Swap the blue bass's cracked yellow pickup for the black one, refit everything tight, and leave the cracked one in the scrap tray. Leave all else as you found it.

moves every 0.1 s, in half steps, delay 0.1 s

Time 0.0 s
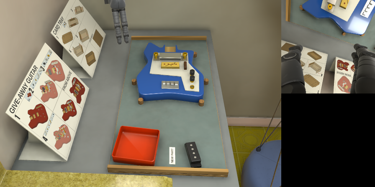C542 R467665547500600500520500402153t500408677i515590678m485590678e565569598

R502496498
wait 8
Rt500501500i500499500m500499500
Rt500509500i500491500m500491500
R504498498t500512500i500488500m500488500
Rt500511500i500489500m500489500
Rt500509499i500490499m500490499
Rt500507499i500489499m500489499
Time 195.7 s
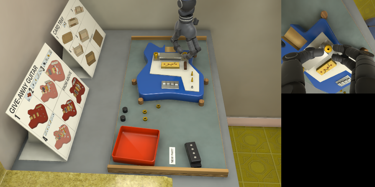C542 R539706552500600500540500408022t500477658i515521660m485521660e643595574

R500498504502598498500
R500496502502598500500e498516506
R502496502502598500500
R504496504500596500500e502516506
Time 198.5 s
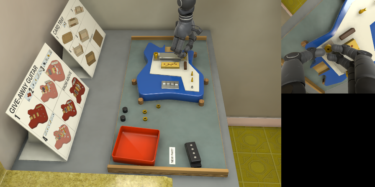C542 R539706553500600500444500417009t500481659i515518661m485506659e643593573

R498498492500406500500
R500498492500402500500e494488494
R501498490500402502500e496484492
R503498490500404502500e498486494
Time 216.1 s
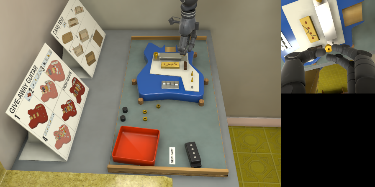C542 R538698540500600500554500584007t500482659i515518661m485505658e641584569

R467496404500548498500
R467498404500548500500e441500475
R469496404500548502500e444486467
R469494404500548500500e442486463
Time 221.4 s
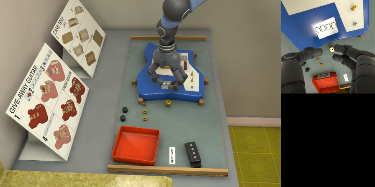C542 R514700496500600500575500434027t500474659i515524661m485524660e605585549

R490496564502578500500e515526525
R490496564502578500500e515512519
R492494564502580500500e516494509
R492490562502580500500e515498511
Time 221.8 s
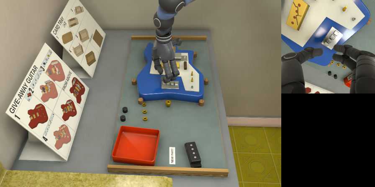C542 R512700508500600499532500405027t500474659i515524661m485524660e609587553

R494494562502578500500e511516517
R492496564502578500500e509524519
R492496564502578500500e508508508
R492494564502578500500e506496502
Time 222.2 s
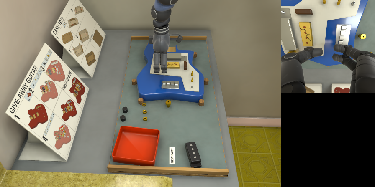C542 R510699525500600500465500406027t500474659i515524661m485524660e612589556

R490492562502578500500e504506506
R490492562502578500500e503520512
R492496564502578500500e501526514
R492496564502580500500e500506504
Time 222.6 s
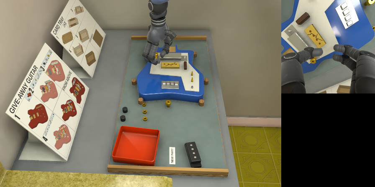C542 R508699539500600500419500442027t500474659i515524661m485524660e614591558

R492494562502578500500e498498498
R493490556502572500500e498508502
R495494552502566500500e496522508
R496496542502552500500e496522508
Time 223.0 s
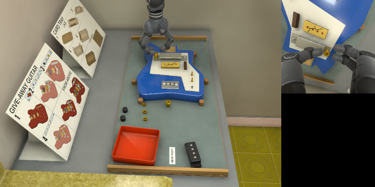C542 R507698552500600500400500494027t500474659i515524661m485524660e614591559

R496496532502538500500e494516504
R497494514502522500500
R500496502
hold
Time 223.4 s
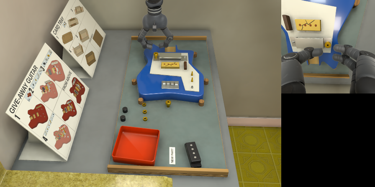C542 R506698557500600500401500513027t500474659i515524661m485524660e614593560

hold
R502508496
R504522496t500502500i500499500
R504528496t500504499i500498499m500498500
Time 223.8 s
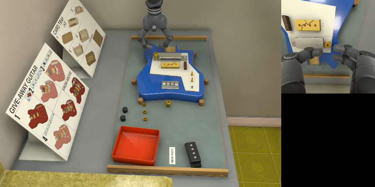C542 R506699557501600500401500513027t500474659i515524661m485524660e614594560

R502526498t500501500i500499500m500499500
R502522498t500502499i500498499m500498499
R502516496t500499500i500499500m500499500
R502508496t500500501
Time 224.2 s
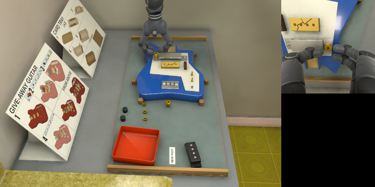C542 R507706557501600500401500512023t500477658i515522660m485522660e613597561

Rt500500501
hold
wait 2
Rt500504499i500496500m500496500
Rt500505499i500495500m500495500
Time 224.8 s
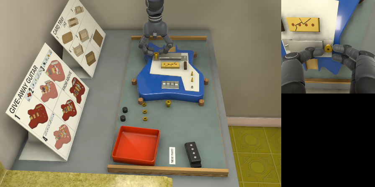C542 R507707557500600500401500512022t500477659i515521660m485521660e613598562

Ri500495500
Rt500503500i500495500m500495500
Rt500498500i500499500m500495500
Ri500500499m500495500
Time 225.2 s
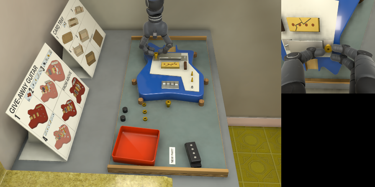C542 R507706557500600500401500512014t500480659i515518661m485515660e613598562

Ri500500499m500495500
Rm500495500
Rm500495500
Rt500502500m500500499
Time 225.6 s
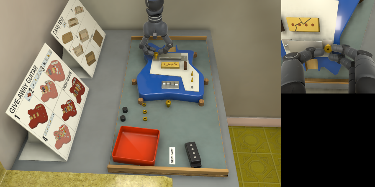C542 R507707557500600500401500512013t500478659i515518660m485509660e613598562

Rt500506498i500496499m500499499
Rt500510496i500493497m500496497
Rt500511494i500491495m500493496
Rt500509495i500492496m500495497
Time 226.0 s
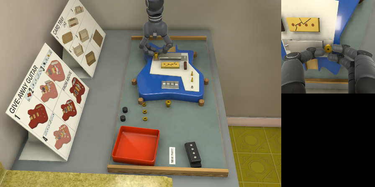C542 R507706557500600500401500512009t500481659i515518660m485506657e613598562

Rt500510495i500489496m500496499
Rt500511494i500488495
Rm500498500
Rt500512493i500487494m500497499
hold
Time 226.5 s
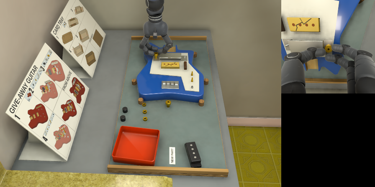C542 R507706557500600500401500512006t500481659i515519661m485501656e613598562

R500498498500498500500
R498498498500490500500
R498498498500476500500e492498494
R496498496500446500500
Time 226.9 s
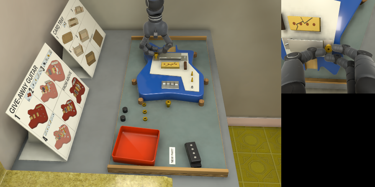C542 R507706557500600500400500498005t500482659i515519661m485500655e613597561

R494498496500418502500e489482485
R494498496500404502500
R494496494500398500500
R494496492500398500500e483478477
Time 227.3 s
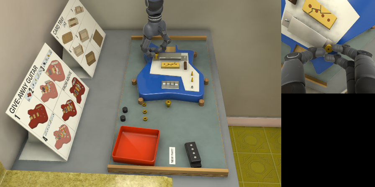C542 R505706556500600500426500433005t500482659i515519661m485500655e612592558

R495496490500398500500e485472475
R497496490500396500500e487474477
R499496490500396500500e489476479
R501496488500398502500e489474477
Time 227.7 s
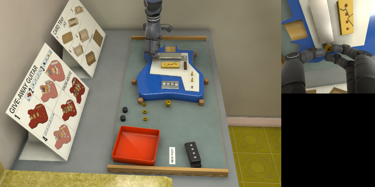C542 R505706555500600500484500401005t500482659i515519661m485500655e610585553

R503496488498396502500e491474477
R505496488498394500500e489474475
R507496488500394500500e489474475
R507496490500396500500e493484484
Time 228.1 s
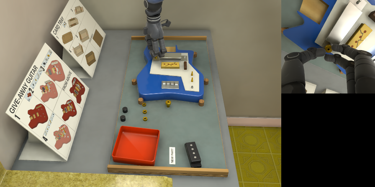C542 R505706554500600500566500425005t500482659i515518661m485500655e609578548

R509496490500402500500e496498496
R508496492500404500500e500504502
R510496495498404500500e500506504
R510496495498404500500e500506504
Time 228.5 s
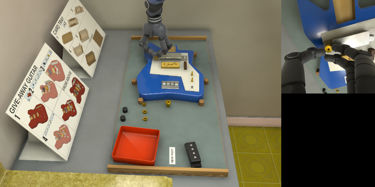C542 R506706553500600500598500478005t500482659i515518661m485500655e610576548

R510498497500406500500e500508504
R510496499500406500500e500508504
R510496499500406500500e500508506
R510498501500406500500e500508506
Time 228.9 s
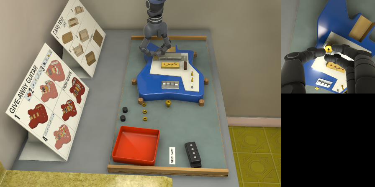C542 R507706553500600500588500547005t500482659i515518661m485500655e611576548

R510496503498406500500e500508504
R508496502498404500500e498510504
R508498504500412500500t500508495i500491495e498510506
R506498502500438500500t500502499i500497499e499518512
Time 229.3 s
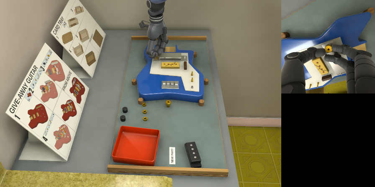C542 R508706554500600500533500594005t500482659i515518661m485500655e612576549

R506498502500464500500t500499500i500501500m500501500e499522514
R504498500500496500500t500497500i500502500m500503500e496514506
R502496498500526500500t500496500i500504500m500504500e494512504
R500496494500560500500t500495500i500505500m500506501
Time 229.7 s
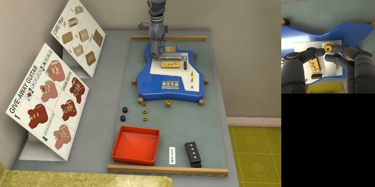C542 R508706554500600500533500594010t500479659i515520661m485502655e612578551

R498498492502588500500t500497500m500516503
R496500492502600500500t500499499i500500499m500516503
R494496494500602500500t500501499m500513503e493536516
R496496494500602498500m500507502
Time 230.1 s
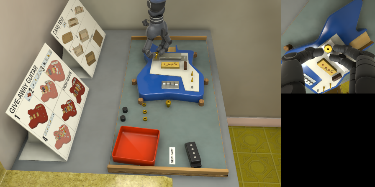C542 R507706554500600499591500541021t500477658i515522660m485519659e613585555

R494496494502602498500
R494498496502602500500
R494498498500602500500e493534514
R496496500500602500500
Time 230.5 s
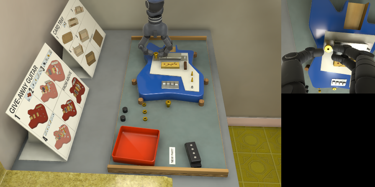C542 R506706553500600499594500466022t500477658i515522660m485520660e613592558

R496496498502600500500
R496498500502598500500
R496498502500598500500e490528505
R498498504500598498500
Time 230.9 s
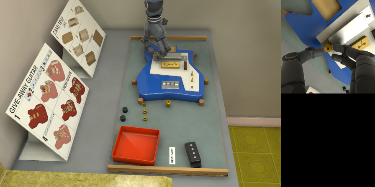C542 R505706554500600500545500411022t500477658i515522660m485520660e612597561

R500496502500598498500
R500496502502598500500
R500498504502598500500e496522506
R502496504500598500500
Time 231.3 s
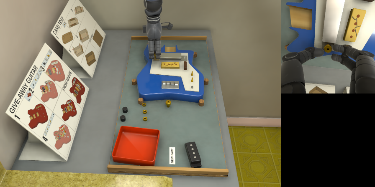C542 R505706555500600500474500404022t500477658i515522660m485520660e612602562

R502496502500598500500
R506498502500598500500
R506498502502598500500e498522506
R506496502502598498500
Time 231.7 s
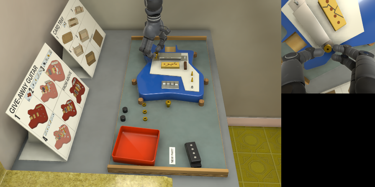C542 R505706557500600500415500447022t500477658i515522660m485520660e613607565

R506496498500596498500e498518504
R506496498500594500500e500512504
R506496498500580500500t500506501i500495500m500496501e500504502
R504496498500550500500e498498498
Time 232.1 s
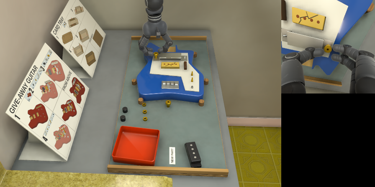C542 R506706557500600500400500508017t500480659i515520660m485519660e613608566

R504496498500524500500t500505500i500495500m500495500
Rt500499499i500495500m500495500
Ri500499500m500495500
Rm500495500
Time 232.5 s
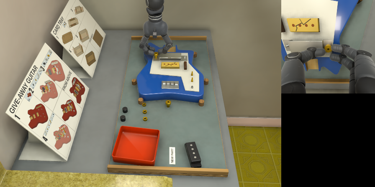C542 R506706557500600500401500514013t500480659i515517661m485514660e614608566

Rm500495500
Rm500495500
Rt500502499i500498499m500499499
R502496496t500506497i500494497m500497497
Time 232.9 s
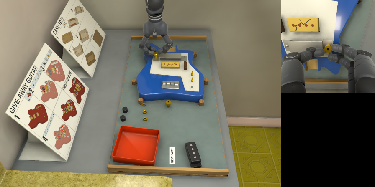C542 R507706557500600500401500513011t500480658i515517661m485509660e614608566

Rt500510496i500491496m500495496
Rt500510496
Ri500490495m500496498
Rt500510495i500488495m500497499
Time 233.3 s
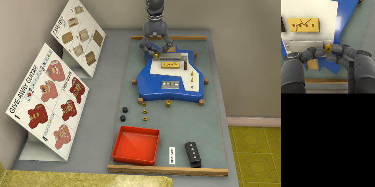C542 R507706557500600500401500513007t500482659i515518661m485504656e614608566

Ri500488494
R498498498502492500500t500509495i500489495m500499500e492488492
R496498498502478500500t500508496m500501501e491482487
R494498498500448500500i500490495
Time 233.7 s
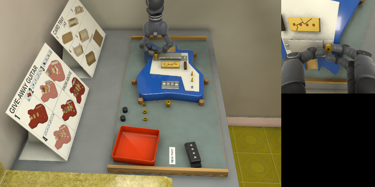C542 R507706557500600500400500506006t500482659i515518661m485503656e614605565

R492498496500420500500t500507496
R492498496500404502500m500501501e489482487
R494498494500402502500i500491496e491480487
R494498494500400500500
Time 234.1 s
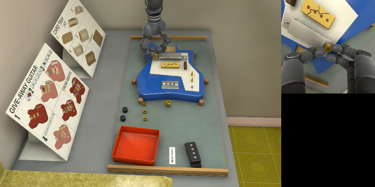C542 R505706556500600500417500444007t500481659i515517661m485504657e613601562

R494498492500402500500
R497498490500402502500t500507497m500501500e491482487
R499498490500398502500e493476486
R499498490500398500500e493480486
